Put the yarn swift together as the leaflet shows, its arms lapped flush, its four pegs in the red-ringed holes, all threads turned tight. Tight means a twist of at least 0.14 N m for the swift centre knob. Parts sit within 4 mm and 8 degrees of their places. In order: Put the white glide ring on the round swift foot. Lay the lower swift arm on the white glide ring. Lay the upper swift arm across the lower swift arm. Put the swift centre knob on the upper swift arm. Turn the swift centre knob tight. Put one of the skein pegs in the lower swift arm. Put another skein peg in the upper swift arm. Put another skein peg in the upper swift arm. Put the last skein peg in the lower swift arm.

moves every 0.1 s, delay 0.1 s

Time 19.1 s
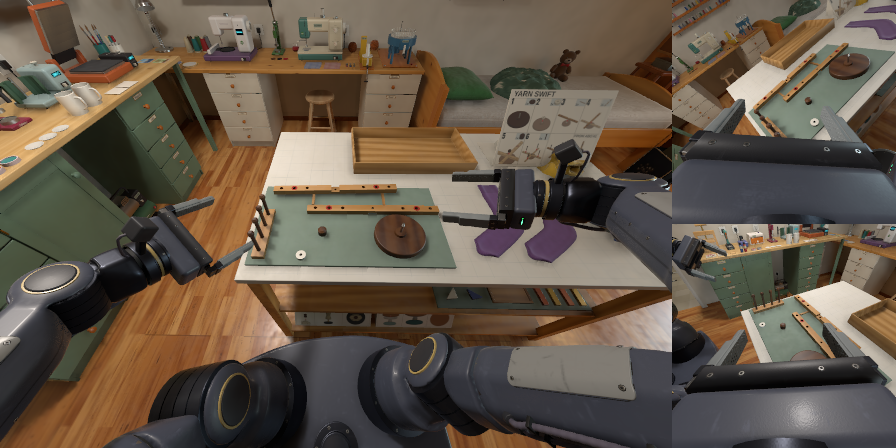C552 R557580333416535542543495590110e568532247 L447588321549536580567543440110e430548199

hold
B501498494
B502492480
B504485462
B505479448
B506476440
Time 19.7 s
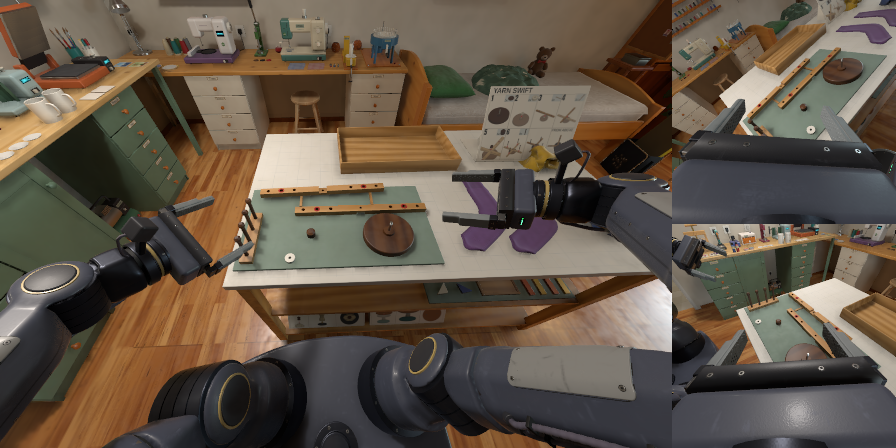C552 R557580333416535542543495590110e567532248 L448588321549536580567543440110e430548198

B505477443
B505481450
B503487465
B502494483
R498499499
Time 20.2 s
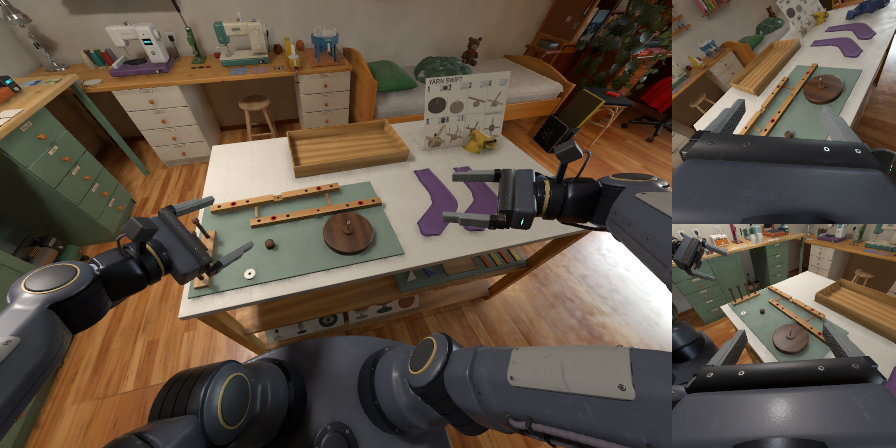C552 R557580333416535542543495590110e567532247 L447588321549536580567543439110e430548199

hold
hold
hold
L497511500497499499460
L492524500493498499460
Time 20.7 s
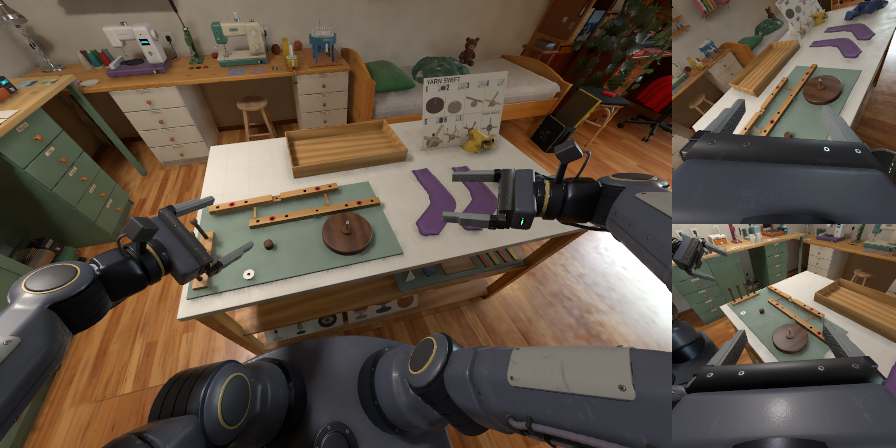C552 R557580333416535542543495590110e568532247 L447588321549536580567543439110e430548199

L488539500489497498460
L485548500487497498460
L484554500485496497464
L483555499485496497500
L483557498484496497500
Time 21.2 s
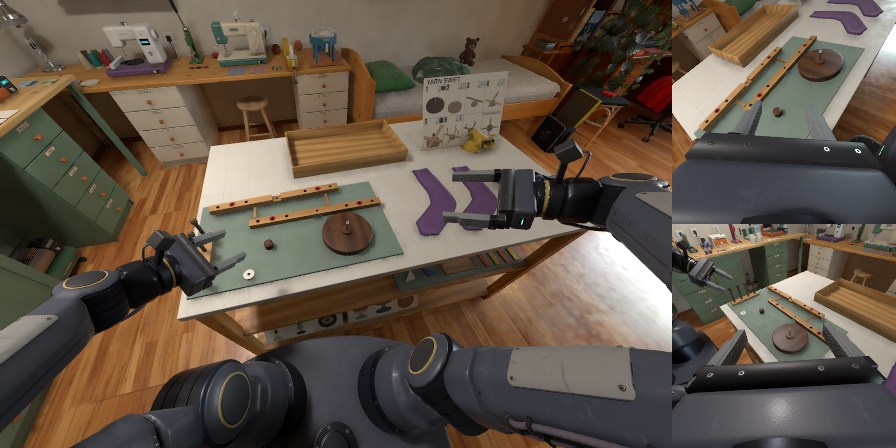C552 R557580333416535542543495590110e568532247 L440612321546551572572526436056e427541211

L483556499484496497500
L486554500485496497500
L489551502486496497500
L495539503488497498500
L501526504492498499500
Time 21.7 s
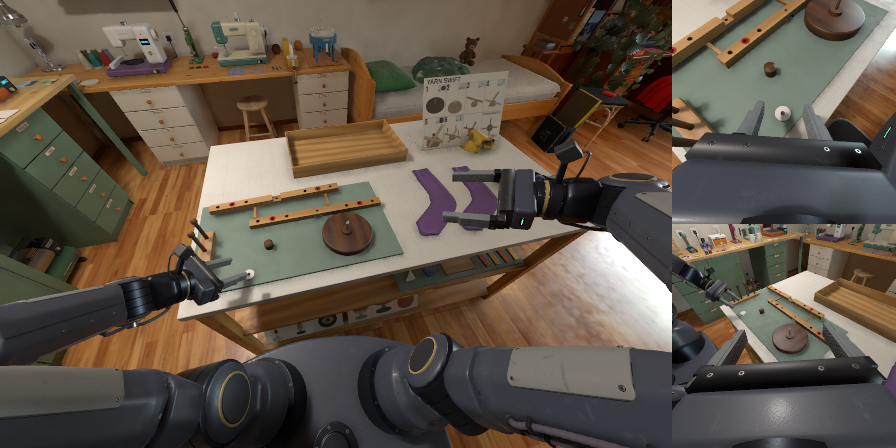C552 R557580333416535542543495590110e568532246 L433640321546566560577504437056e420534244

L502513503496498500500
L501504501
hold
hold
hold
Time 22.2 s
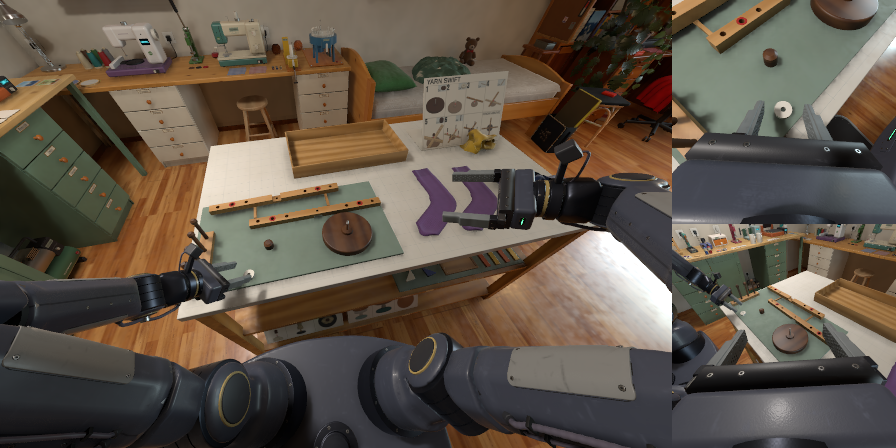C552 R557580333416535542543495590110e568532246 L434645323545569557579500438056e418535254

hold
L500499499
hold
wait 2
L503504502
L505510506
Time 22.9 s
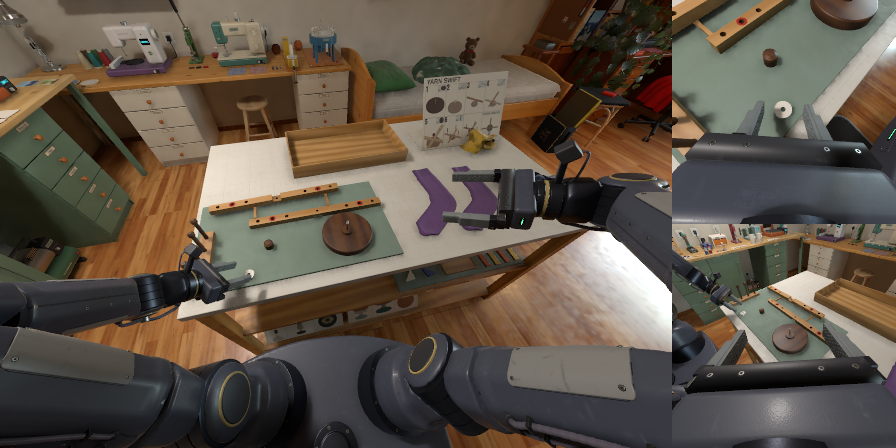C552 R557580333416535542543495590110e568532246 L434645323545569557579500438056e418535254

L506515507
L505516507
L504515504
L502512501
L501506499
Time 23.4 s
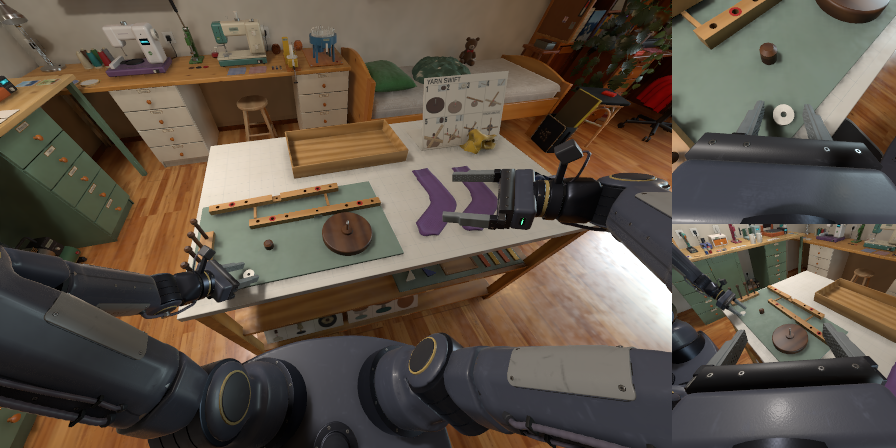C552 R557580333416535542543495590110e568532246 L436653326545569557578500438056e416538267

L500501499
hold
L500500500500501500460
L500500500500501500460
L500500499500500499460
L500499499
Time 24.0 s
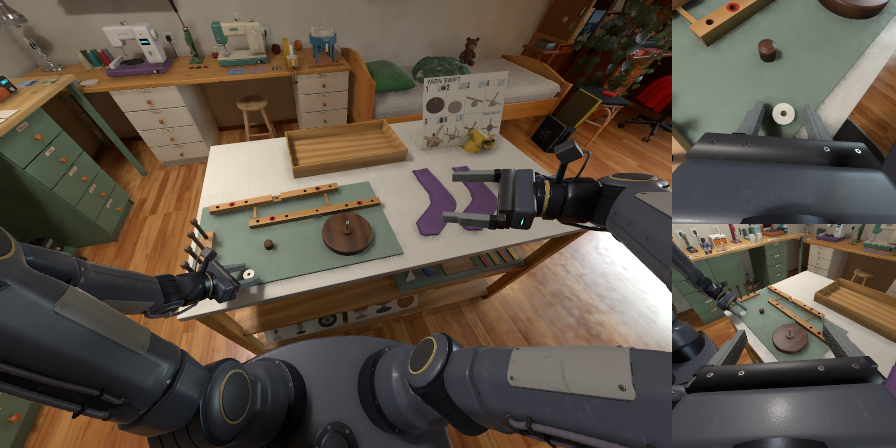C552 R557580333416535542543495590110e568532246 L437654326545569556578500437056e416539270

L500499499500500500460
L500499500500500501461
hold
hold
hold
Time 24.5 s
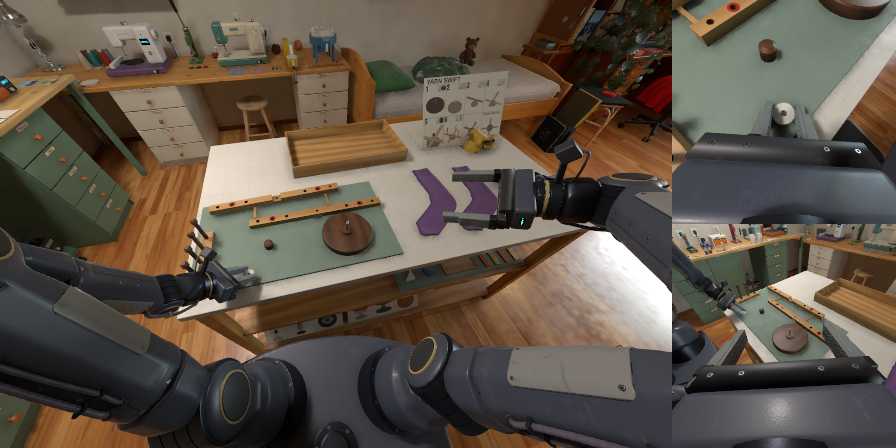C552 R557580333416535542543495590110e568532246 L437654326545569556578500438031e416539269

hold
L501490500
L505480501500502499500
L516473506500505500500
L527469513500507500500
L534469517500508500500
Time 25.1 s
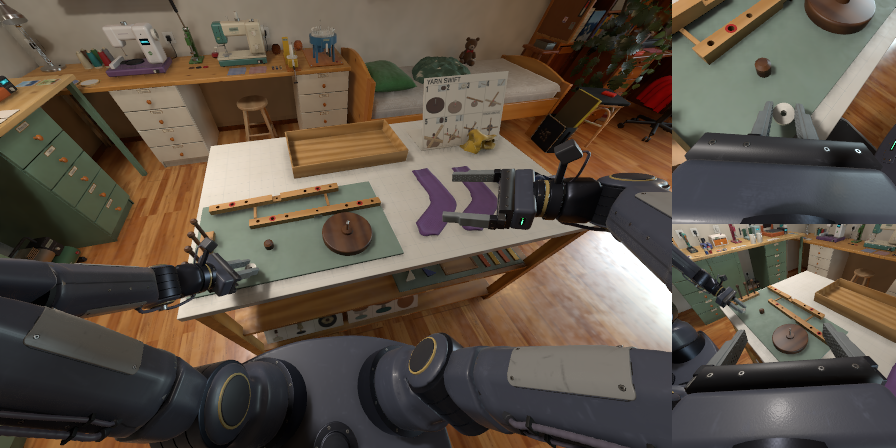C552 R557580333416535542543495590110e568532246 L441645328548569554575500434031e418536261

L537471519501509500500
L540476520501510500500
L543482521500510499500
L545489522500510499500
L546494523500510499500
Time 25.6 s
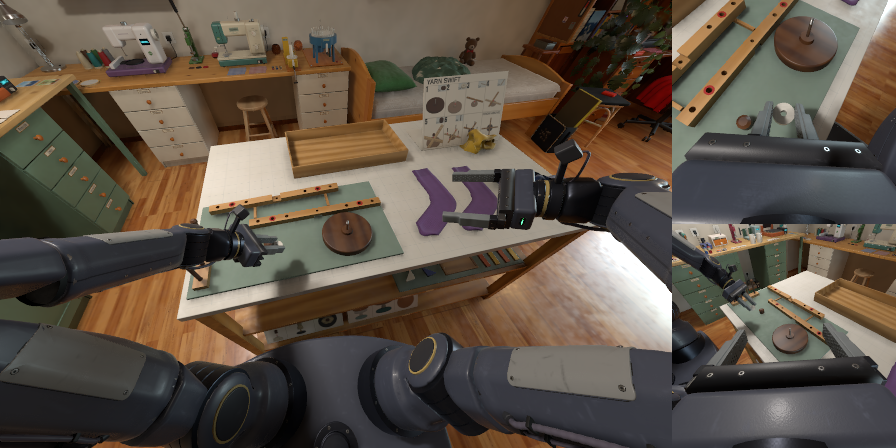C552 R557580333416535542543495590110e568532246 L462633339556569545563500422031e421534259

L546498523500510500500
L546500523501510500500
L546501523501510500500
L546501523500510499500
L542501521500509499500
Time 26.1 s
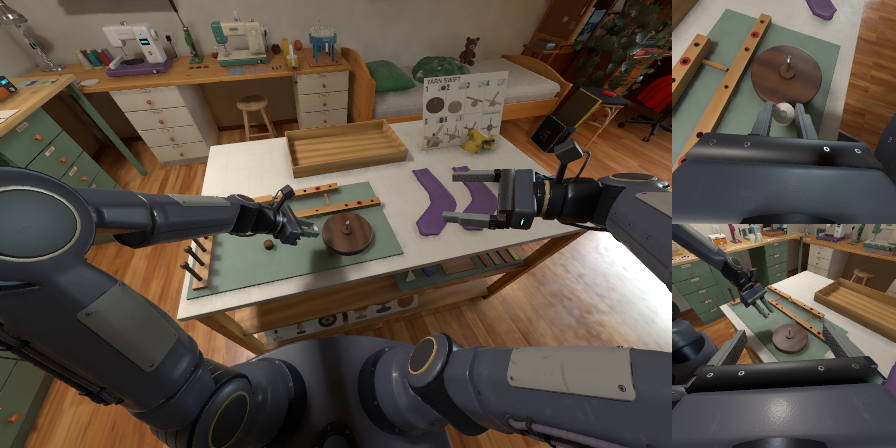C552 R557580333416535542543495590110e568532246 L487633352564569534547500412031e430536277

L538501519501508500500
L528500515501506500500
L520500509500504500500
L509500504
L504499502
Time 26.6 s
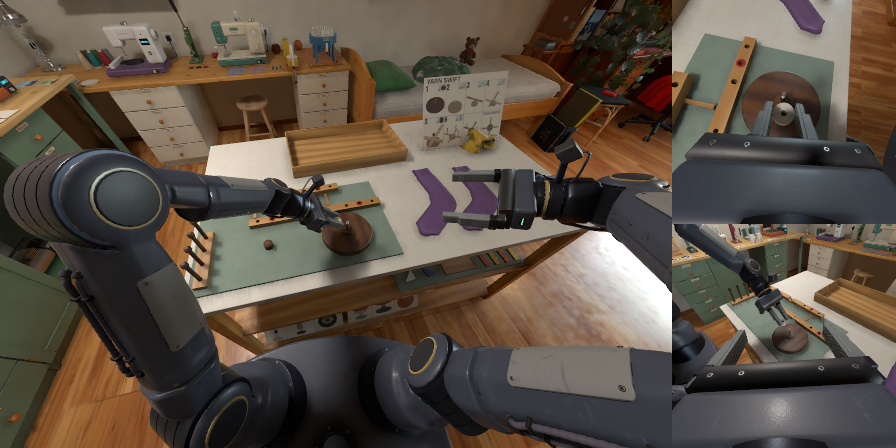C552 R557580333416535542543495590110e568532246 L503633360567570526536500407031e440541290

L500499500
hold
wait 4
L499499498
hold
hold
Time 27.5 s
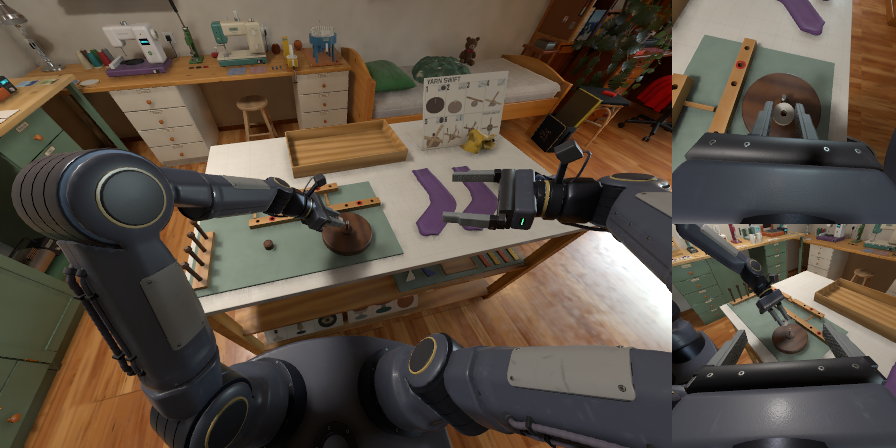C552 R557580333416535541543495590110e568532246 L503633360567569526537500407031e440541291

hold
L510500503
L519501507
L520503508e515505510
L514505506e511505509
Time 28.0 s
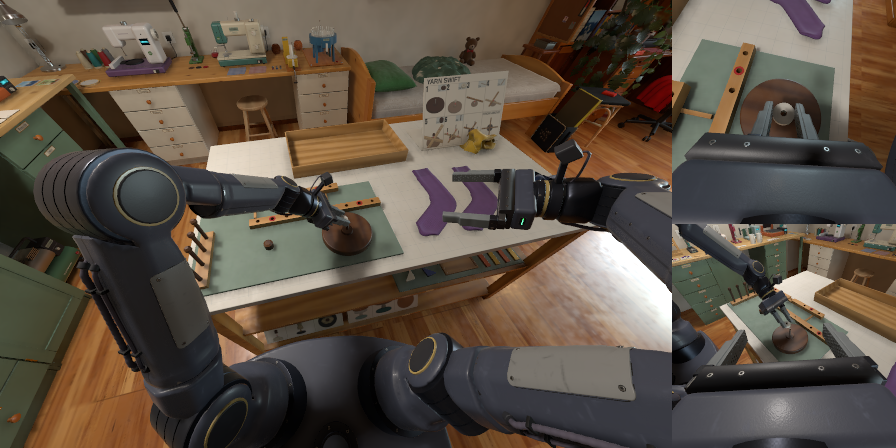C552 R557580333416535542543495590110e568532246 L508634362567570526536500407031e443542292

L507506503501500499500e505505508
L501507500
L499510499
L499510499
L499506499
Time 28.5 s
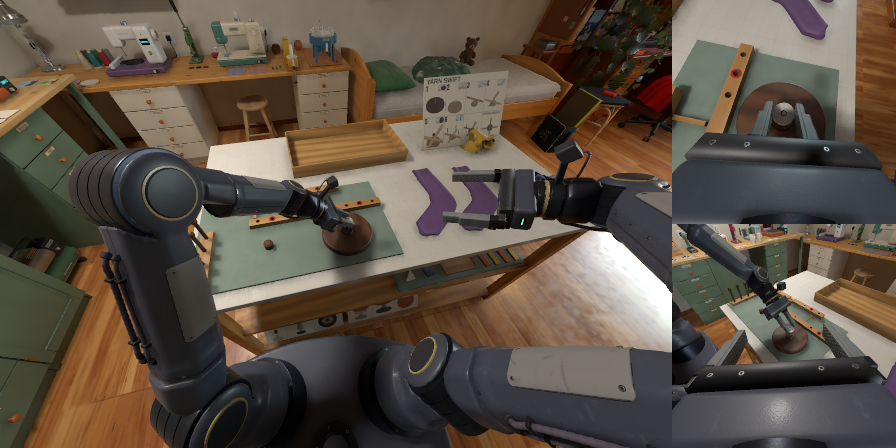C552 R557580333416535542543495590110e568532246 L511638363568569526536500407031e445544296

hold
hold
L500506499
L500513499
L500516499
L499513499500500501525
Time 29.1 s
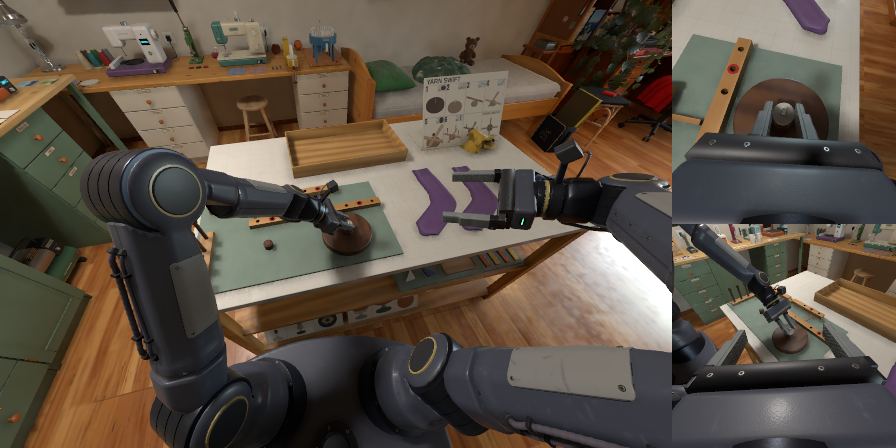C552 R557580333416535542543495590110e568532246 L511642363567569526536500407031e445546299

L499508499
hold
hold
hold
hold
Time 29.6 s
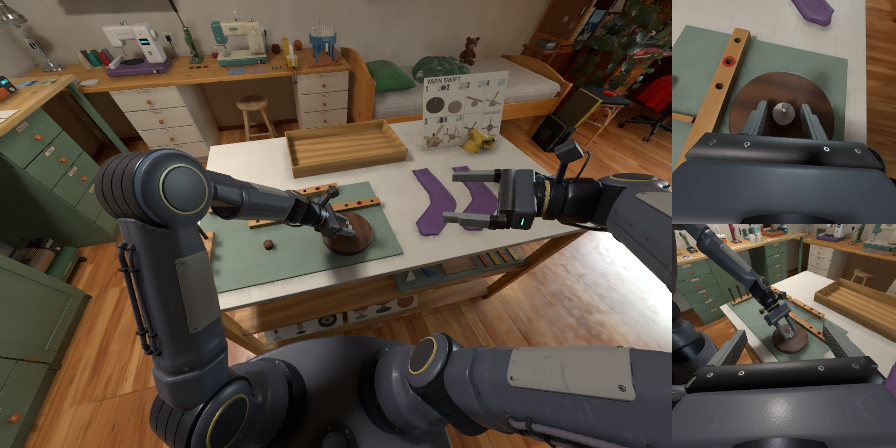C552 R557580333416535542543495590110e568532246 L511646363567570526536500407055e445548302

hold
hold
L495490497
L488481495500500499494
L479471495
L471468498500501500500
